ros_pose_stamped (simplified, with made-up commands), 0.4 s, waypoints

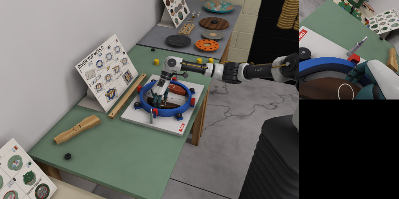R 462 -540 49, 0 0 -100, 75 66 0, 48, tips 15 14 124, 24 76 125, 6 78 125, -10 43 56, -22 42 51. Base. Camera 762 566 970, -16 -77 -61, -98 21 -1
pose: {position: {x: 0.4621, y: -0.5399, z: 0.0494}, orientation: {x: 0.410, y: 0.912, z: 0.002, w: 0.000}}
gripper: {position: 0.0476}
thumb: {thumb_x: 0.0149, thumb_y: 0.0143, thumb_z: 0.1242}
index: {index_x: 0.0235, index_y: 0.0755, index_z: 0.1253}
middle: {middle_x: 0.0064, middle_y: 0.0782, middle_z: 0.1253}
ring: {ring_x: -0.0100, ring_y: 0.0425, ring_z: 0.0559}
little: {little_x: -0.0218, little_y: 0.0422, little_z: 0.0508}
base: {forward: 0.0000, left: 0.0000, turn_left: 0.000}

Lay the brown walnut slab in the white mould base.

pose: {position: {x: 0.4620, y: -0.5400, z: 0.0493}, orientation: {x: 0.416, y: 0.909, z: 0.003, w: 0.003}}
gripper: {position: 0.0600}
thumb: {thumb_x: 0.0148, thumb_y: 0.0080, thumb_z: 0.1243}
index: {index_x: 0.0236, index_y: 0.0844, index_z: 0.1254}
middle: {middle_x: 0.0065, middle_y: 0.0861, middle_z: 0.1254}
ring: {ring_x: -0.0100, ring_y: 0.0415, ring_z: 0.0579}
little: {little_x: -0.0211, little_y: 0.0415, little_z: 0.0514}
base: {forward: 0.0003, left: 0.0001, turn_left: 0.000}
